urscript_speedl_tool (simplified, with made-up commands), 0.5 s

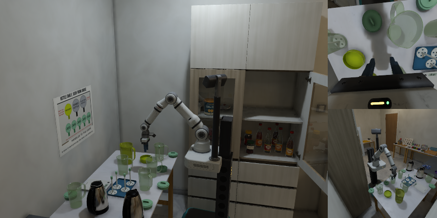R -171 1039 2322, 3 100 -3, -24 -2 -97, 44. Base. Camera 1255, 0 27 96, 100 1 0

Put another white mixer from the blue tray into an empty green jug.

speedl(in_tool([-0.051, 0.221, 0.009, 0.02, -0.01, -0.40]), a=5)
rq_move(154)
set_base([0.000, 0.000, 0.000])
